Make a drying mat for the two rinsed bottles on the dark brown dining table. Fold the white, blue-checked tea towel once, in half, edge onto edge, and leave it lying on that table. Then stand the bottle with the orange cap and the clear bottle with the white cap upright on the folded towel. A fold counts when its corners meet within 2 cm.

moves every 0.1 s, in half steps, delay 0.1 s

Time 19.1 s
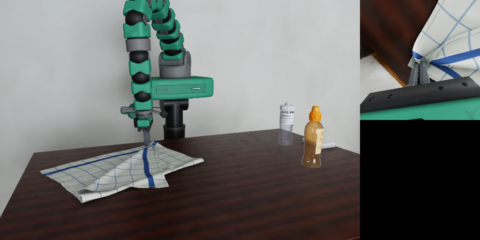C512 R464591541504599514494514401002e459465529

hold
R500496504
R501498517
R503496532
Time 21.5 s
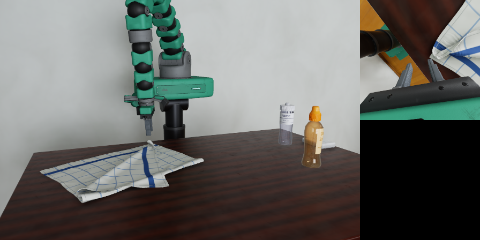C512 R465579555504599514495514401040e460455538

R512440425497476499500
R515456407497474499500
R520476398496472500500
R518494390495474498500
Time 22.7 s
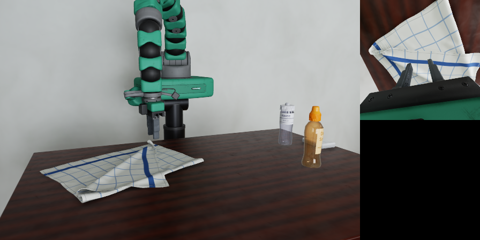C512 R475570495501600508546507411040e472452520

R519506392494474501500
R520508389494476501500
R517510393494476501500
R519516396494476501500
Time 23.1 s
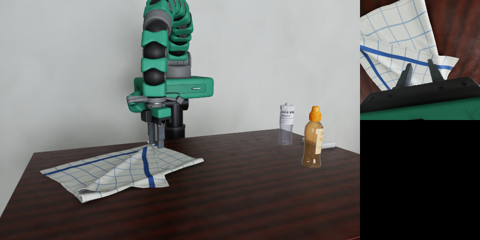C512 R479572472500600505561504421040e483462510

R519526401494474501500
R517540412494476501500
R516550426495478498500
R512550447495482498500
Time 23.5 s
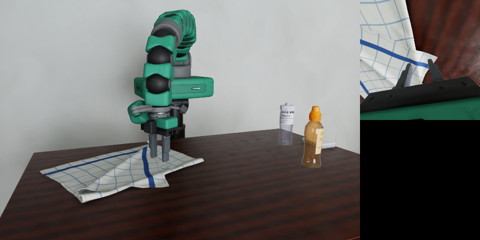C512 R482577452499600503574503432040e492478500

R507542466495486498500
R506526484
hold
R501500502498500501500
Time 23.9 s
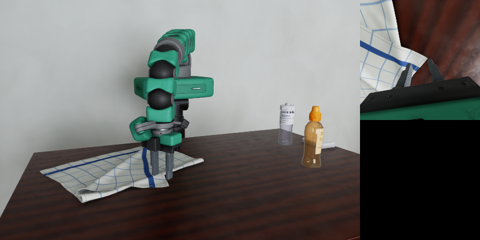C512 R484586443500600501580501440040e493493496

hold
hold
hold
R498498501
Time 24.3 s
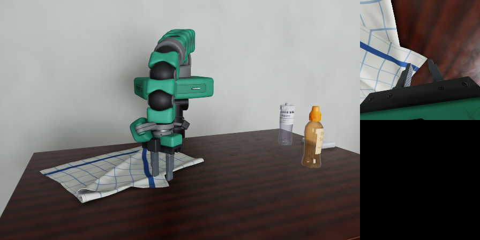C512 R484586443500600500580500440040e494493496

hold
hold
R499496503
hold
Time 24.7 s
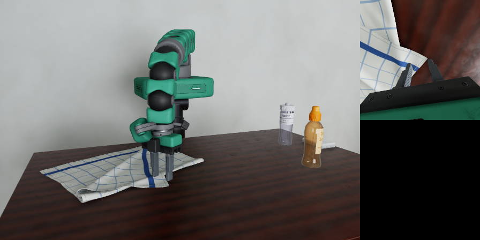C512 R484586443500600500580500440040e493493496

hold
hold
R498498501
R501502502
R501506502
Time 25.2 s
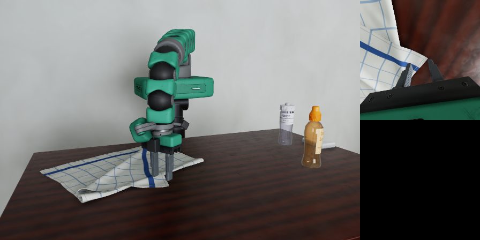C512 R484586443500600500580500440040e493493496

R502508504
R501506502
R503506501
R503506501
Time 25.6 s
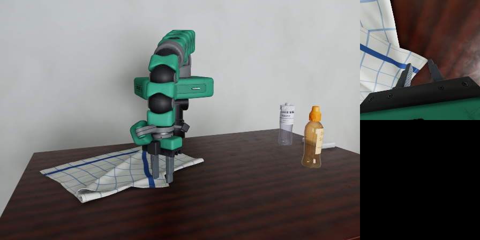C512 R484588444500600500580500440040e493494496

R502506504
R501506502
R500506500
R500506500
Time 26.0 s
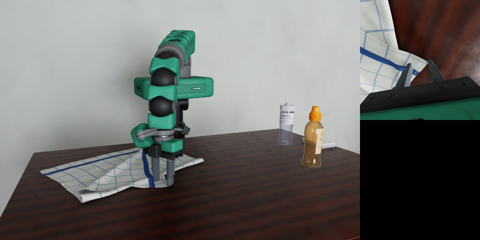C512 R485590444500600500580501440040e494496496

R501506502
R501506502
R500498500
hold
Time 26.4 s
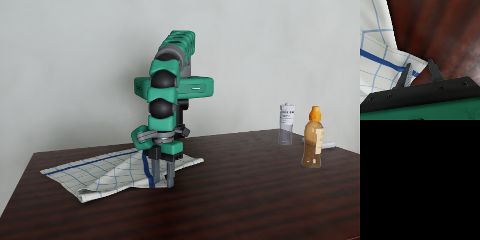C512 R485591444500600500580500440040e494497496

hold
R499498503
hold
hold
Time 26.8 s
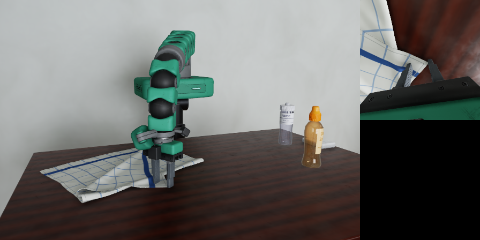C512 R485591444500600500580500440040e494497496

R497498503500500500490
R495500504500500500490
R493500505500500500490
R493500505500500500490
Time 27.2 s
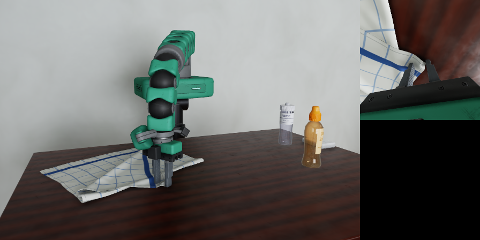C512 R484591444500600500580500440029e493497496

R492500506500500500490
R492500506500500500490
R492500506500500500491
R494500507500500500495
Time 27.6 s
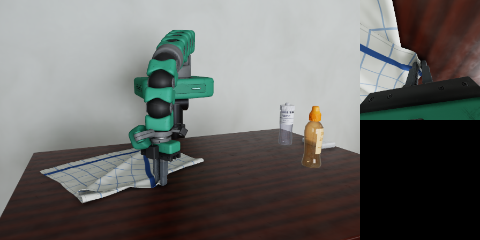C512 R483591445500600500580500440009e493495497

R492500508500500500495
R494500507
R496500506
hold
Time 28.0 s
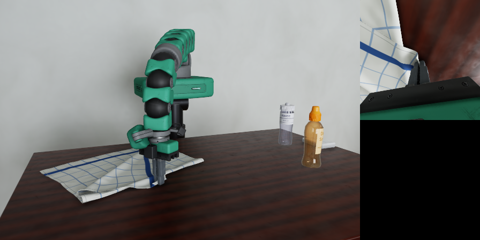C512 R482591446500600500580500440002e492494497

hold
R499500503
R497496503
R485476506500496500500
R470450511498492501500
R452424514496488502500
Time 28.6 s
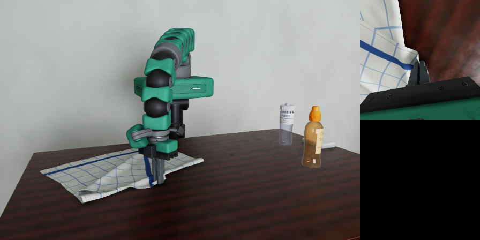C512 R481590447500600500581500441002e491492497

R440410517496486502500
R426408521498484501500
R421414525498484501500
R415420525498484501500
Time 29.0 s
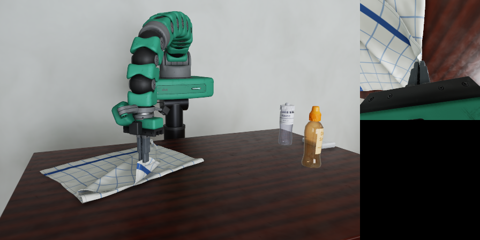C512 R469574450499600497586499449002e482474501

R410430529499484503500
R402440531499484503500
R397454533498484501500
R392474533498484501500
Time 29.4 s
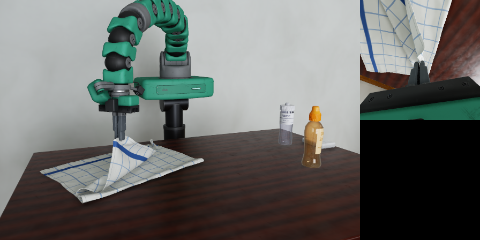C512 R451560456499600495592499460002e468461507

R390494534496482502500
R397520533496482502500
R399540532496484502500
R404554530497484503500
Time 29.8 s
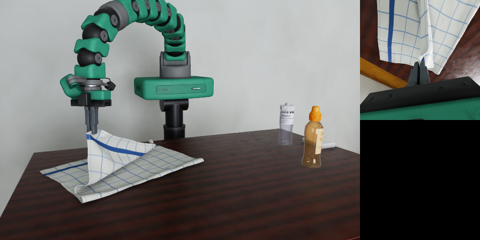C512 R428559463499600493596499472002e451460513

R408560528497484503500
R414564528496486502500
R424562526496488502500
R430562523496488502500
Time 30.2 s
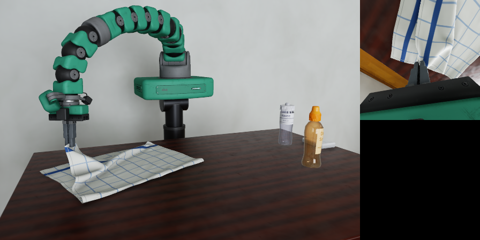C512 R409571469499600491599499483002e439471516

R433562522496488502500
R447550518496490502500
R463540516498492501500
R483518505
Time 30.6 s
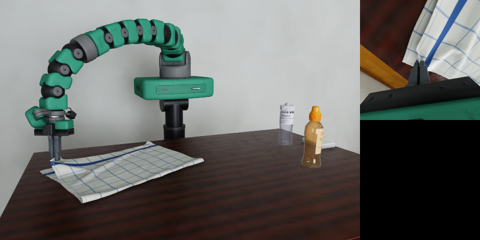C512 R395584473499599489600500491002e429484518

R492504501
R500498500
hold
hold
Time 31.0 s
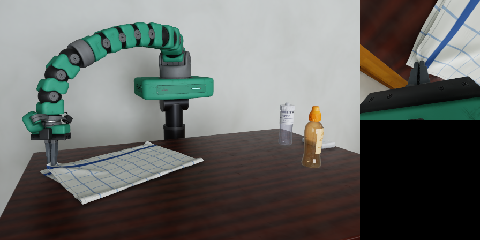C512 R393586474499599488600500493002e427487518

hold
hold
R502496499
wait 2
R501498502
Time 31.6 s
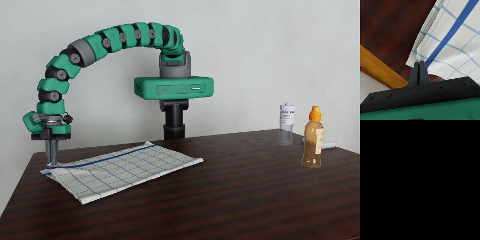C512 R393586474499599488600500493002e427487518

hold
R498498501
R494502502
R492504501
R492504501
R492502501
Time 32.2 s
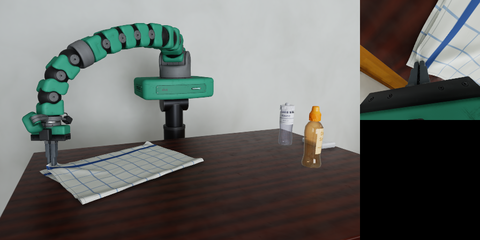C512 R392587474499599488600500493002e427488518

R491504504
R491504504
R491504504
R492502501
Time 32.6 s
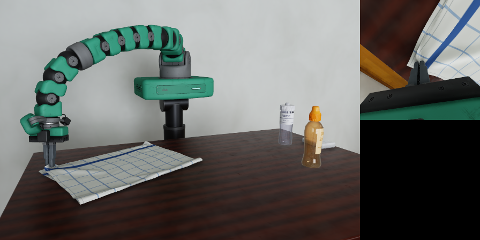C512 R390588474499599488600500493002e426490519

R492504501
R494504501
R496504502
R498504501
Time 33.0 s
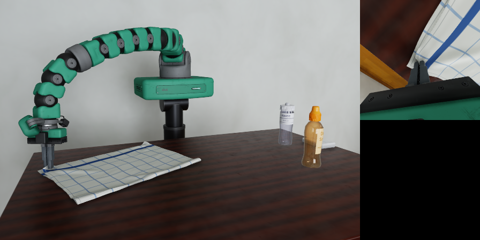C512 R389590474499599488600500493002e425492519

R498506501
R498508501
R500508500
R500498500
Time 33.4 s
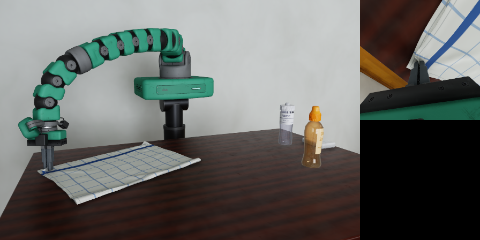C512 R389591474499599488600500493002e425494519

hold
hold
R499498503
hold
